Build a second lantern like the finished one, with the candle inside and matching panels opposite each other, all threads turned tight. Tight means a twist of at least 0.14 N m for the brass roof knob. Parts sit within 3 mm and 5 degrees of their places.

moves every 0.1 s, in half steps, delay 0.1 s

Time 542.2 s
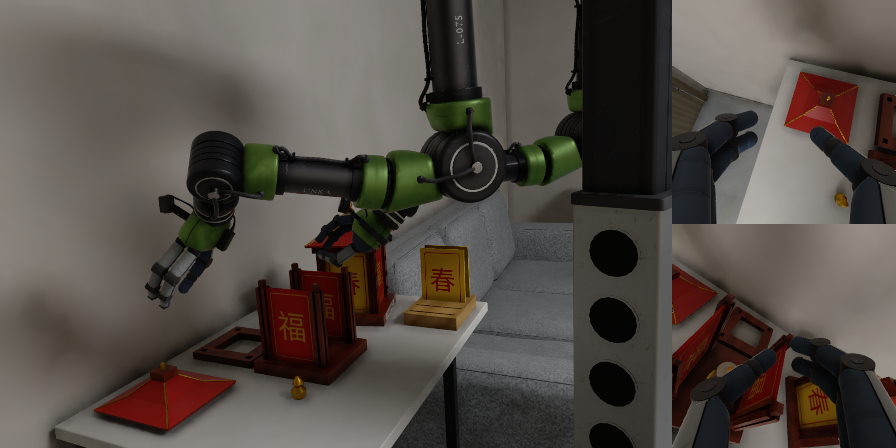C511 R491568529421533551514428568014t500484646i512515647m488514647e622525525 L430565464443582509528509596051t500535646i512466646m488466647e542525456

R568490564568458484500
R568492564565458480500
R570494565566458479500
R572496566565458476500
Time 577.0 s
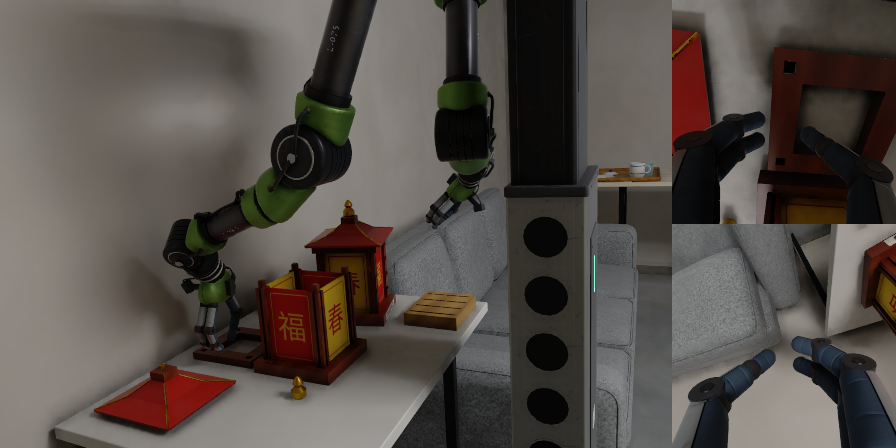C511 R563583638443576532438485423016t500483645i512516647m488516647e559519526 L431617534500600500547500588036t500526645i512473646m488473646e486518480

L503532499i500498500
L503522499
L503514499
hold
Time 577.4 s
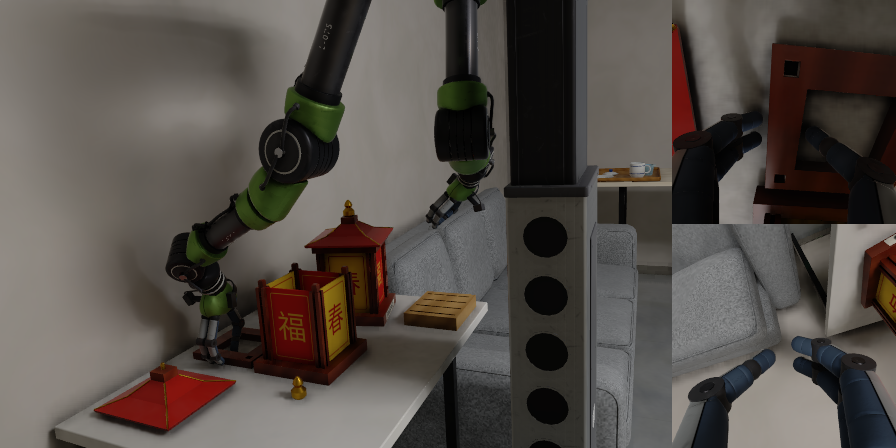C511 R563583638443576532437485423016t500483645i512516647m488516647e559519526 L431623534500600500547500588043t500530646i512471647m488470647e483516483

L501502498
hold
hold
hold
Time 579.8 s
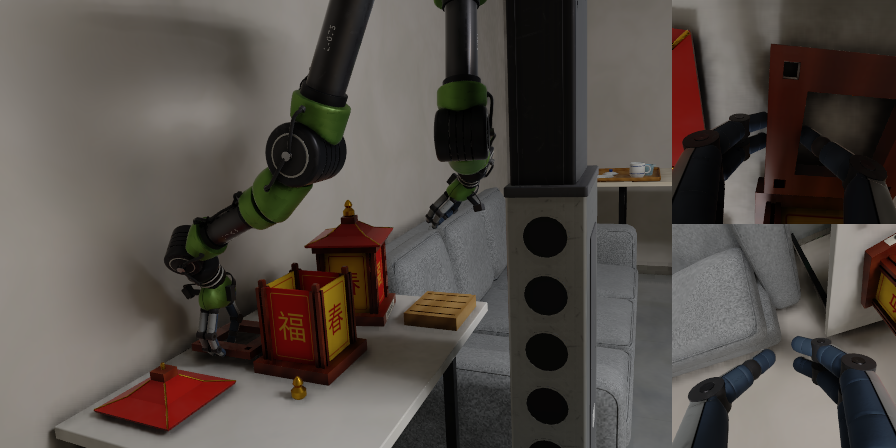C511 R563583638443576532437485423016t500483645i512516647m488516647e559519526 L431615534501600500547500588026t500521644i512478646m488478646e488519479

L496368500499492488500
L498352499498492487500
L508344493498492487500
L521346486
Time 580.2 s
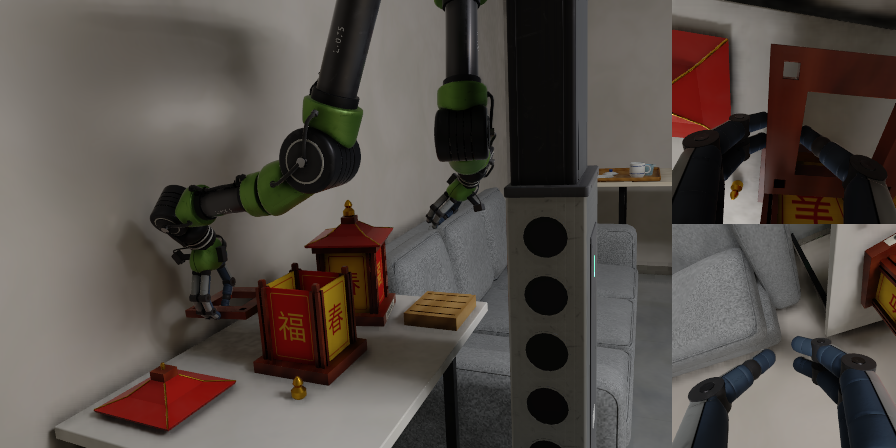C511 R563583638443576532437485423016t500483645i512516647m488516647e559519526 L430591534507600499543498590026t500521644i512478646m488478646e493521476

L546366473
L569388460500500500500
L597418445500502504500
L616440435501506507500
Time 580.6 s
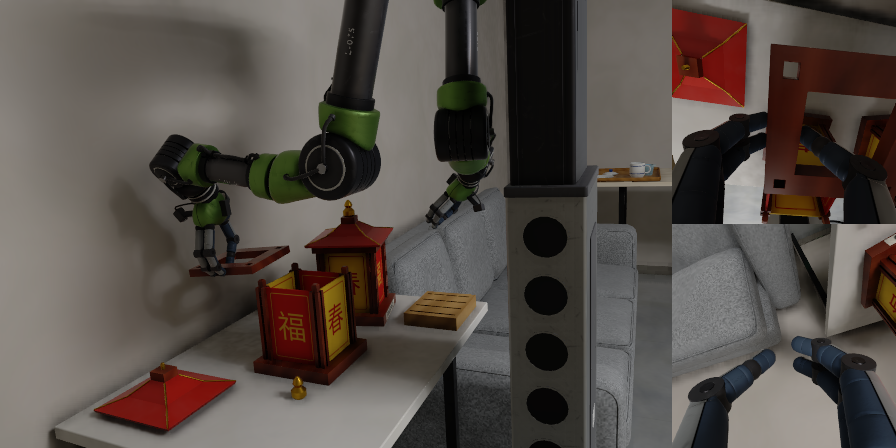C511 R563583638443576532438485423016t500483645i512516647m488516647e559519526 L440571528507600499542498591026t500521644i512478646m488478646e503524470

L629462428502508510500
L632474428502508510500
L619492434502508508500
L597508445502506505500
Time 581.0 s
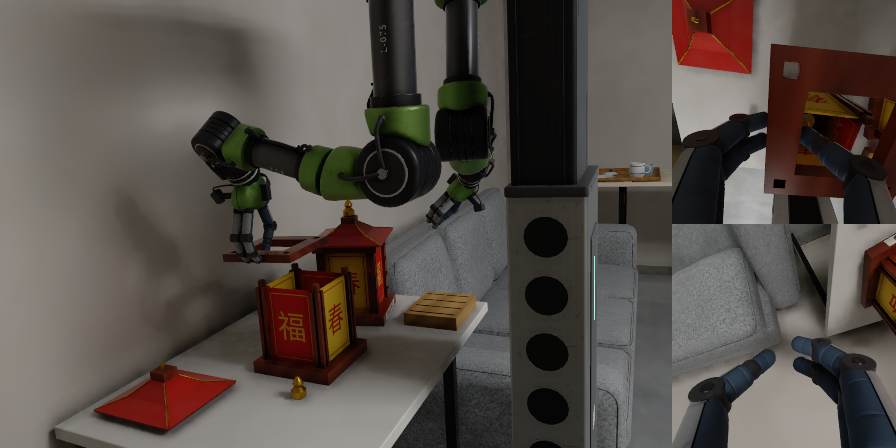C511 R563583637443576532438485423016t500483645i512516647m488516647e559519526 L462566516501600499546500589026t500521644i512478646m488478646e526525457

R500500500 L562528465501504503500
L530538482
L509532496
hold
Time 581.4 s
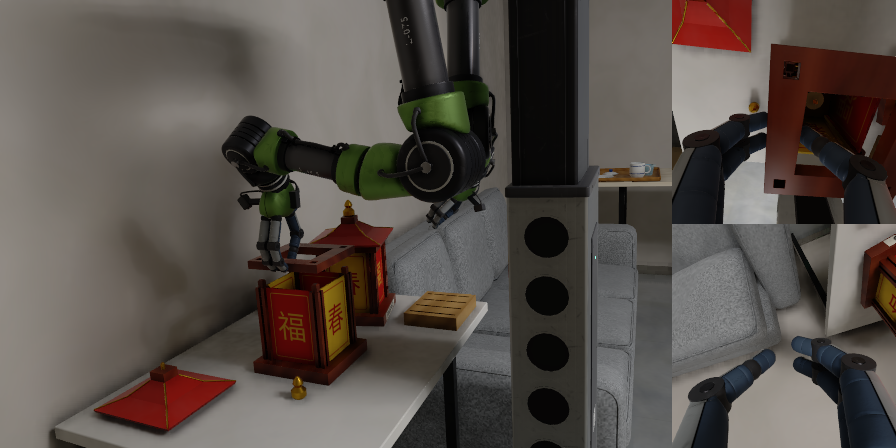C511 R563583637443576532438485423016t500483645i512516647m488516647e559519526 L470571512500600499548501588026t500521644i512478646m488478646e534524452

L500504500
hold
hold
hold
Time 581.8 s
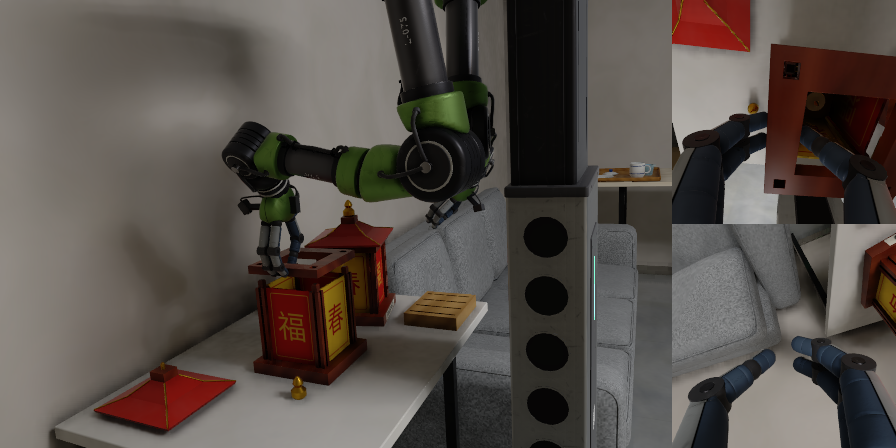C511 R563583638443576532438485423016t500483645i512516647m488516647e559519526 L469572512500600499547501588026t500521644i512478646m488478646e534524452

L503500499
L500504500
L500506500503500499500
L500508500
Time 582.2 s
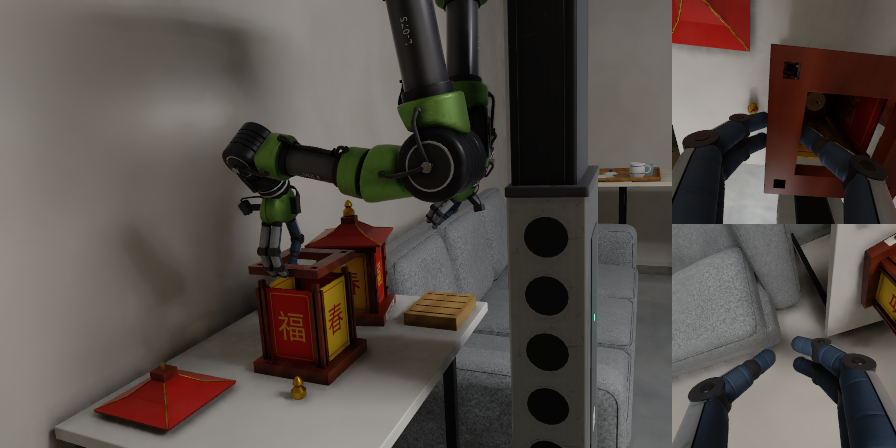C511 R563583638443576532438485423016t500483645i512516647m488516647e559519526 L469573512500600500547500588026t500521644i512478646m488478646e534524452

L503508499
L503508499
L501508498
L500508500
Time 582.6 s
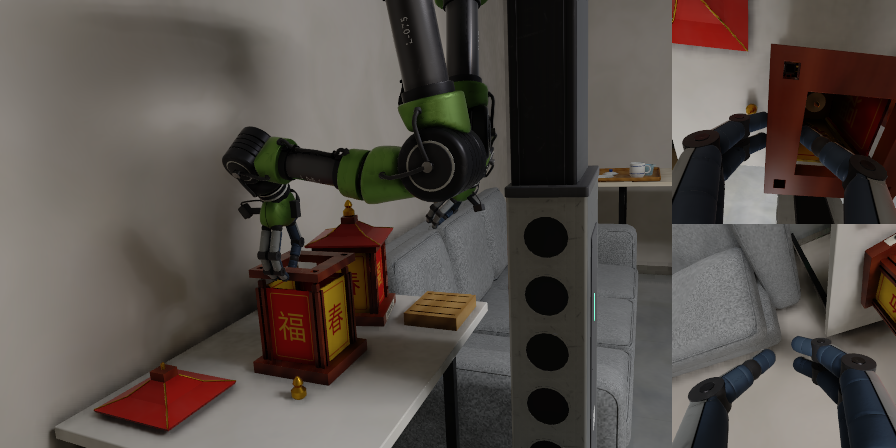C511 R563583638443576532438485423016t500483645i512516647m488516647e559519526 L469575512500600500547500588026t500521644i512478646m488478646e535523452

L500510500
L502510501t500476490
L503510499
L503510499
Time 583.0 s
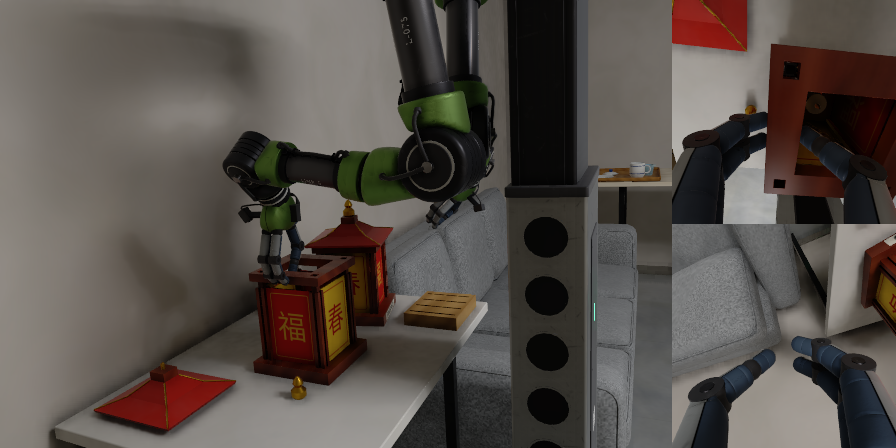C511 R563583638443576532438485423016t500483645i512516647m488516647e559519526 L469577512500600500547500588026t500521645i512478646m488479646e535523452

L501510498
L501510498
L501510498
L500510500
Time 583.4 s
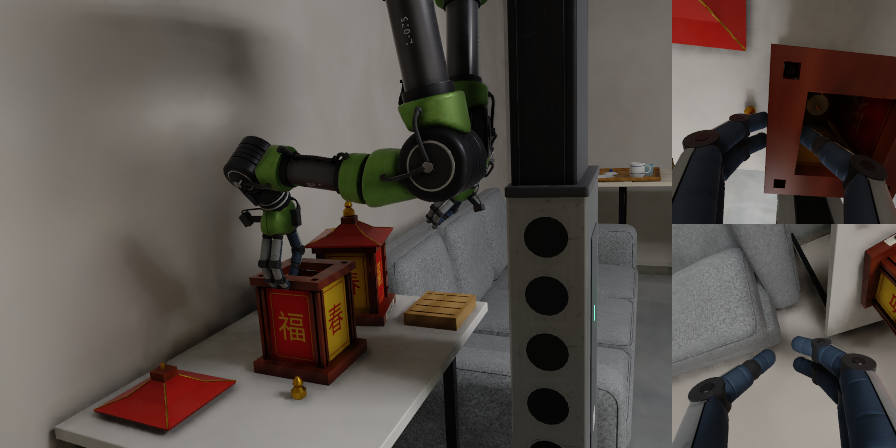C511 R563583638443576532438485423016t500483645i512516647m488516647e559519526 L469579512500600500547500588026t500521645i512479646m488479646e535523452

L502508501
L502504501
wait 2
L501502498t500488496i500511497m500511497
Lt500501500i500501500m500501500
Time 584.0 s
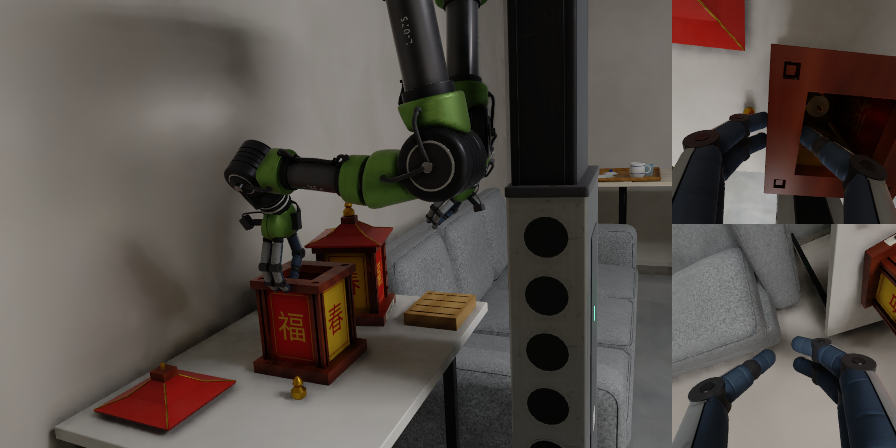C511 R563583638443576532438485423016t500483645i512516647m488516647e559519526 L469580512500600500547500588027t500523645i512478646m488478646e535523452

Lt500501500i500499500m500499500
Lt500502500i500497500m500497500
Lt500503500i500496500m500496500
Lt500508500i500492500m500492500
Lt500508500
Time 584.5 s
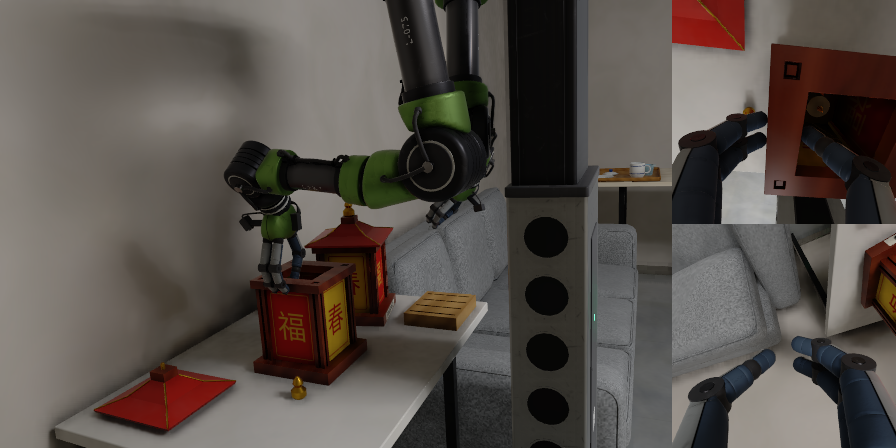C511 R563583638443576532438485423016t500483645i512516647m488516647e559519526 L469580512500600501547499588036t500527645i512474646m488474646e535523452

hold
Li500497500m500497500
hold
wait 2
L501474498t500504500i500496500m500496500
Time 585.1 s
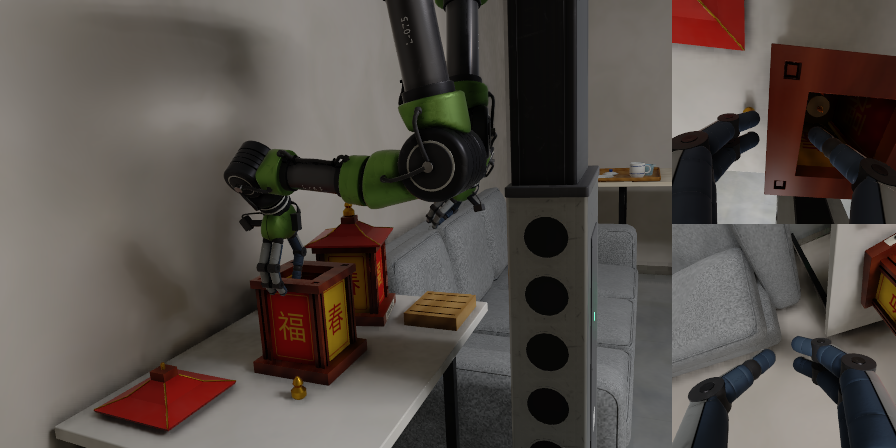C511 R563583638443576532438485423016t500483645i512516647m488516647e559519526 L469580512500600501547499588048t500533645i512468646m488468646e535523452

L496450498
L477436492
L448442483498496499500
L407464471498494499500
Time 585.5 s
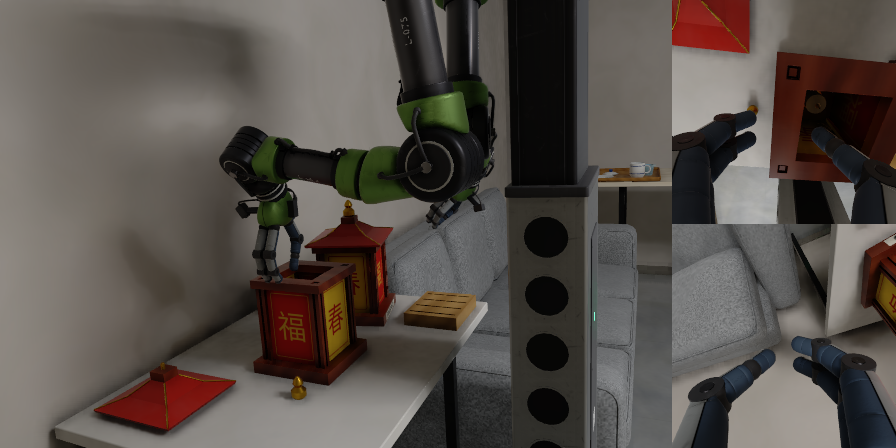C511 R563583637443576532438485423016t500483645i512516647m488516647e559519526 L466571511500600501547499588055t500537645i512465646m488465646e533524454

L373490462498494499500
L355520457499496497500
L352542455
L356558455498502499500
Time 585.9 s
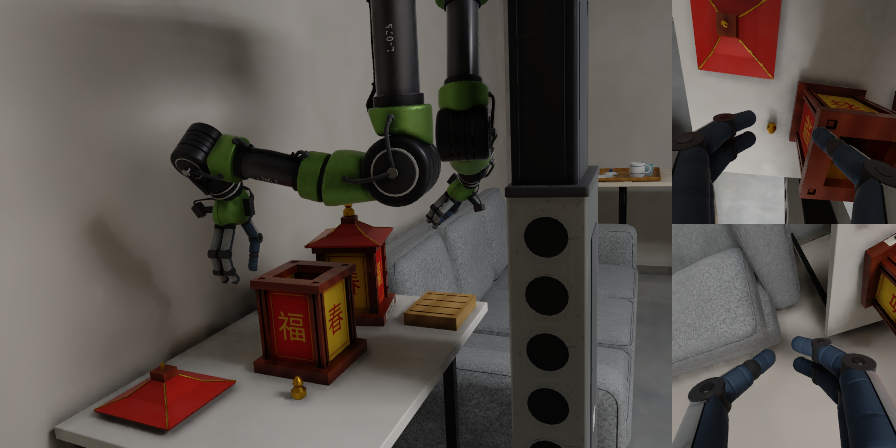C511 R563583638443576532438485423016t500483645i512516647m488516647e559519526 L443573504502600500544499590055t500537645i512465646m488465646e516525462

L364568457497504501500
L376572461499506502500
L388574463500506504500
L408570469
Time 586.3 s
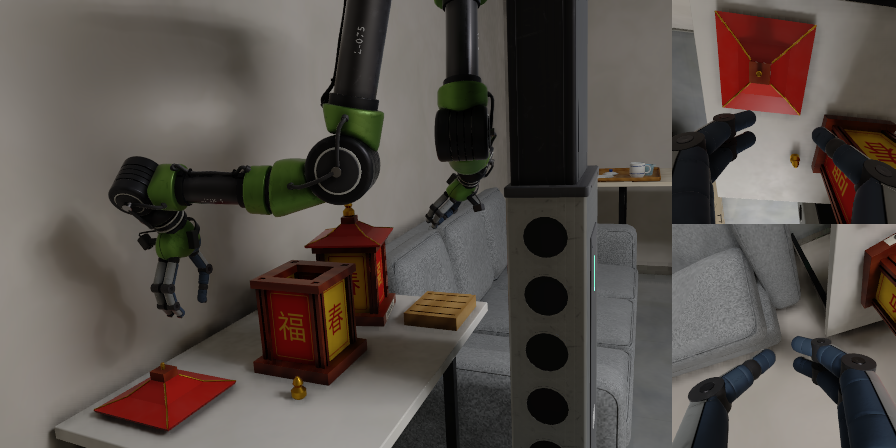C511 R563583638443576532438485423016t500483645i512516647m488516647e559519526 L420585497502600500547499588055t500537645i512465646m488465646e496523466

L431564477500504504500
L458556485500502504500
L481548492
L495532497
